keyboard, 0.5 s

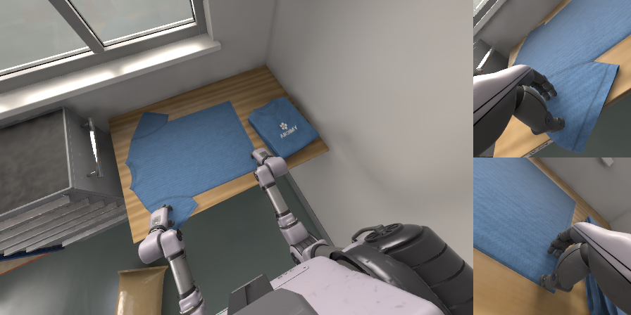R 108 812 290, -1 100 2, -40 -2 92, 44, tips 15 17 125, 23 77 126, 5 77 125, -13 77 122, -34 77 109. L -316 812 11, -1 100 2, 39 2 -92, 44, tips 15 -17 124, 23 -76 126, 5 -77 125, -13 -77 122, -34 -78 109. Base. Camera 830, 0 93 36, 100 0 0

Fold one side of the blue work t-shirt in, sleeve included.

R> f6 L> f5 w1
